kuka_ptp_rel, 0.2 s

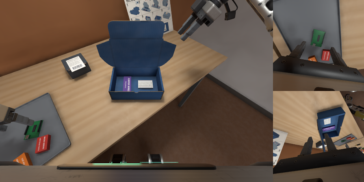R joints 81 35 -58 63 98 -97 -62, 561 -194 254, 0 50 -87, -100 0 0, 40. L joints 97 117 -111 131 75 -77 30, 229 442 90, 9 2 -100, 23 -97 0, 80. Torso joints 415. Base. Head 0 55. Camera 111 0 477, 58 0 -82, 0 -100 0

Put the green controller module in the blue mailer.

R: PTP_REL {A1 0.11, A2 0.10, A3 0.06, A4 0.25, A5 0.06, A6 -0.10, A7 0.21}
L: PTP_REL {A1 -1.17, A2 0.25, A3 -0.75, A4 -0.52, A5 -0.75, A6 1.85, A7 -0.50}
SET_torso({t1 -1.2})
